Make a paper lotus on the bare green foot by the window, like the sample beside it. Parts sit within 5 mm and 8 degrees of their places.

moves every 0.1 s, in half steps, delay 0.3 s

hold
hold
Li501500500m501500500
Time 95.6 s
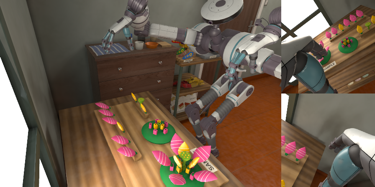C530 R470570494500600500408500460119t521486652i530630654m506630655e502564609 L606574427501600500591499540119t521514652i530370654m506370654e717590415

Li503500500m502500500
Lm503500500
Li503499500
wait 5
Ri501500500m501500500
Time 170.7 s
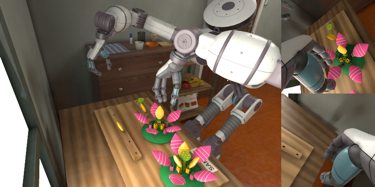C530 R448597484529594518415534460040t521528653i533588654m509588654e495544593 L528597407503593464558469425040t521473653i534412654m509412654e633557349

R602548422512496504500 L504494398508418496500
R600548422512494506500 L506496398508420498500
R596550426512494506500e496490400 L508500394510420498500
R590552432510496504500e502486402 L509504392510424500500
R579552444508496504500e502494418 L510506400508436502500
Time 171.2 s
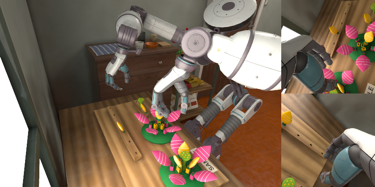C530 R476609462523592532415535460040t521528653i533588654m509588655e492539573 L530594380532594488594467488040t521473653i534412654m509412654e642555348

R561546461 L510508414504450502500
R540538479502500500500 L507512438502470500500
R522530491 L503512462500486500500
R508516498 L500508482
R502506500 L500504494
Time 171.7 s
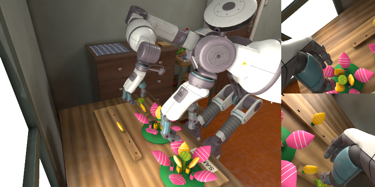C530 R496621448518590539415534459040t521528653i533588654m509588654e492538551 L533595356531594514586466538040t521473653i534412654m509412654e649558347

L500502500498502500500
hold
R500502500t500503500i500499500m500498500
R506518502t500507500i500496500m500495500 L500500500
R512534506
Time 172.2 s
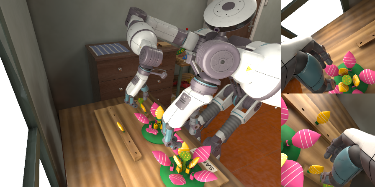C530 R498624447518590539415535460040t521528653i533588654m509588655e492540548 L533596353531594515585466540040t521473653i534412654m509412654e650560347

R516544508t500506500i500496500m500495500e496512496
R516544510t500504500i500496500m500495500
R514536508t500504500i500496500m500495500
R510528506t500504500i500496500m500495500
R506514502t500505500i500496500m500495500
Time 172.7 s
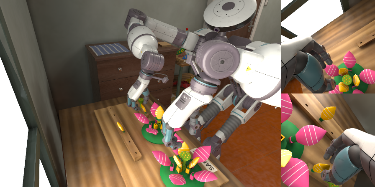C530 R501631448518590539415535460028t521535653i533584654m509582655e491542548 L533596353531594515585466540040t521473653i534412654m509412654e650560347

R502506500t500505500i500496500m500495500
R500502500t500505500i500496500m500495500
Rt500500499i500496500m500495500
R500500500i500496500m500495500
Ri500495500m500494500
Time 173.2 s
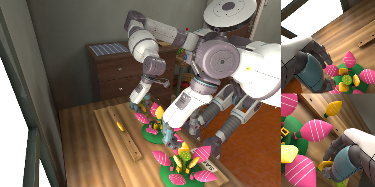C530 R503636449518590539415535460015t522541654i533577654m509575655e490544547 L533596353531594515585466540040t521473653i534412654m509412654e650560347

Ri500495500m500499500
Rt500499500i500495500
R500498500i500495500
R498496500i500499500m500499499
R498490500t500502500
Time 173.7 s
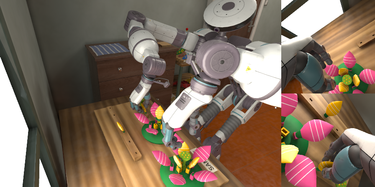C530 R503636449518590539415535460010t522540653i533570655m509569655e490545547 L533596353531594515585466540040t521473653i534412654m509412654e650560347

R500484500m500498500
R500478500
R500474500
R500476500
R500480500
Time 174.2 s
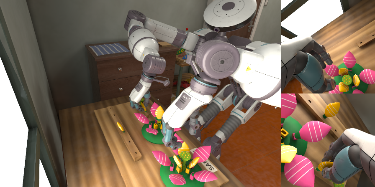C530 R503634449518590539415535460009t521540653i534569655m509569655e490544548 L533596353531594515585466540040t521473653i534412654m509412654e650560347

hold
R500496500
hold
hold
R500486496e506486496
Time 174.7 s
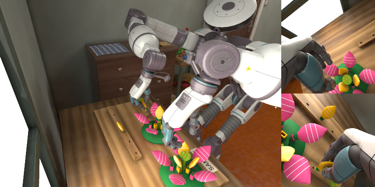C530 R502629449518590539415535460009t521540653i534569655m509569655e491542549 L533596353531594515585466540040t521473653i534412654m509412654e650560347

R500470486 Le502490502
R499448462500498502500
R500440434
R504442404500500504500e524476413
R507456384500500506500e531480391
R523476379500498506500e535488383
R537498391500498504500e533502391
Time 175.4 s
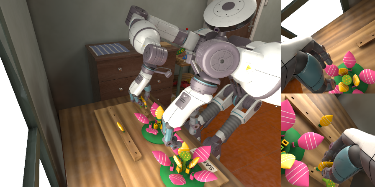C530 R502620442517590539415534459009t521540653i534569655m509569655e493537543 L533596353531594515585466540040t521473653i534412654m509412654e650558347

R548522433e524508421
R551538473498500504500
R538538499498500502500
R520530506
R506518504
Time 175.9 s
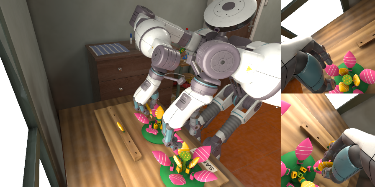C530 R509616416514590540415532459009t521540653i534569655m509569655e501535516 L533597352531594515585466540040t521473653i534412654m509412654e651558347

hold
hold
hold
R498504502498498500500
R496508502498494500500
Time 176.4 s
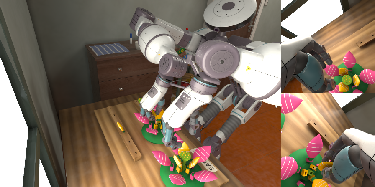C530 R514622416514591540414531459009t521540653i534569655m509569655e501538514 L533596353531594515585466540040t521473653i534412654m509412654e651558347

R496508502
R496506500
R498504500
R500506502
R500508502
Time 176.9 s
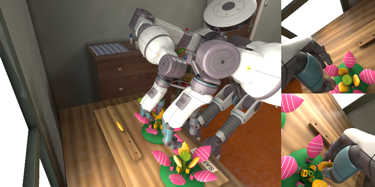C530 R514623416513591539415530456009t521540653i534569655m509569655e500538515 L533596353531594515585466540040t521473653i534412654m509412654e651558347

R500512502
R502514500500500502500
R502516500
R502514500
R500512500498500500500
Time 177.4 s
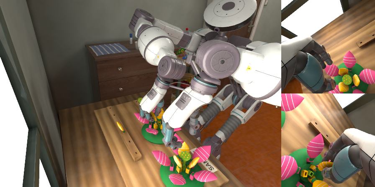C530 R514625416513591539415530456009t521540653i534569655m509568655e500539515 L533596353531594515585466540040t521473653i534412654m509412654e651558347

hold
R500502500
hold
hold
R500498500
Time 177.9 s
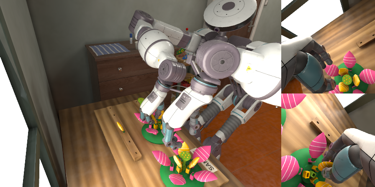C530 R514628416512591539415529456009t521540653i534569655m509568655e499541515 L533596353531594515585466540040t521473653i534412654m509412654e651558347

R498496500t500499500m500501500e506490496
R498494498i500501500e506488498
R498490498t500499500m500501500e502494502
R496488498t500499500i500502500m500501500
R494484498t500498500i500504500m500503500
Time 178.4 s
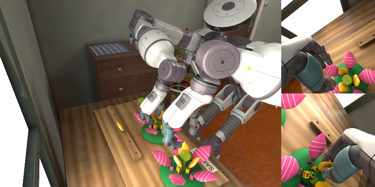C530 R514628416512591539415529456010t521540653i534569655m509569655e500540515 L533596353531594515585466540040t521473653i534412654m509412654e651558347

R492478496t500495500i500508500m500509500
R488472496t500492500i500511500m500512500
R478456493t500490500i500512500m500513500
R462442487t500490500i500511500m500511500e508478504
R424452482502502498500t500494500e504490500
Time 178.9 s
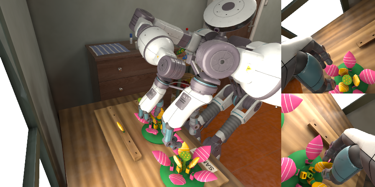C530 R512623415512592538415529456019t521536653i534575655m509575655e500539515 L533596353531594515585466540040t521473653i534412654m509412654e651558347

R385476477502504496500t500498500i500503500e494516498
R365504477502504494500t500501500e488538490
R365524477500502494500t500502500e488548480
R386536485500502496500e490546482
R414542492500502498500e492542482
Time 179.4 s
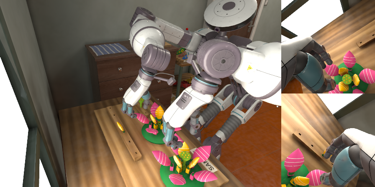C530 R494613411515591539415532458042t521526653i534588655m509588655e501537515 L534596353531594515585466540040t521473653i534412654m509412654e651558347

R450540497e494528494
R476534501
R492520502
R498510502
hold
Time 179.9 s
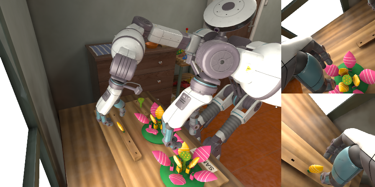C530 R471622408519590540416535460041t521528653i534588655m509588655e498548511 L533596353531594515585466540040t521472653i534412654m509412654e651558347

hold
R506520506t500502500i500498500m500497500
R512540510t500505500i500495500m500494500
R516552512t500505500i500495500
R516548510t500505500i500495500m500494500
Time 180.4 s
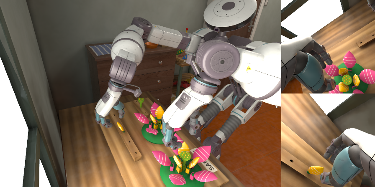C530 R471624409518590539415534459040t521528653i534588655m509588655e498549512 L533596353531594515585466540040t521472653i534412654m509412654e651558347

R514538508t500504500i500495500m500494500
R512526506t500504500i500495500m500494500e498504500
R508514502t500504500i500494500m500494500
R504506500t500504500i500494500m500494500
Rt500505500i500494500m500494500
